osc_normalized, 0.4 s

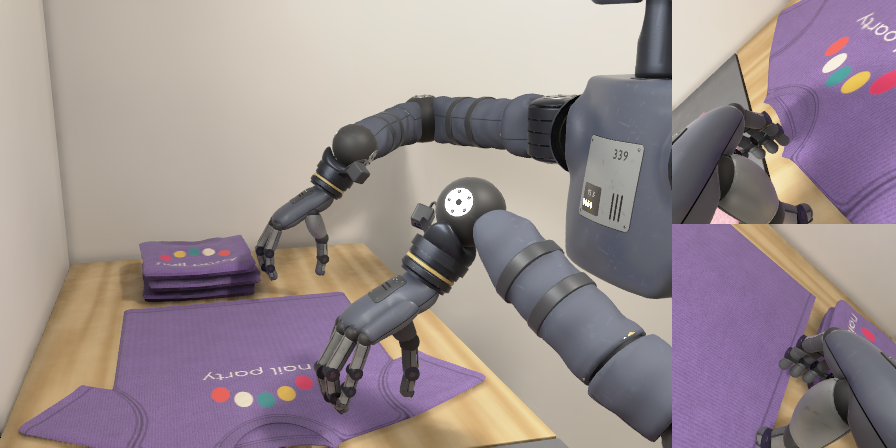R 505 -276 861, 0 0 -100, 100 -1 0, 62, tips 15 9 125, 21 86 125, 4 86 125, -12 86 122, -28 89 109. L 499 168 853, 0 0 -100, -100 1 0, 63, tips 15 -8 125, 21 -86 126, 4 -86 125, -12 -86 122, -28 -89 109. Base. Camera 703 925 1226, -21 -95 -23, -98 22 -2

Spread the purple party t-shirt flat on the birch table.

[-0.001, -0.067, -0.103, 0.000, 0.000, 0.000, -0.29, 0.000, 0.000, 0.000, 0.000, 0.000, 0.000, 0.000, 0.000, 0.000, 0.000, 0.000, 0.000, 0.000, 0.000, 0.000, 0.064, -0.103, -0.045, 0.000, 0.000, 0.000, -0.31, 0.000, 0.000, 0.000, 0.000, 0.000, 0.000, 0.000, 0.000, 0.000, 0.000, 0.000, 0.000, 0.000, 0.000, 0.000, 0.000, 0.000, 0.000]
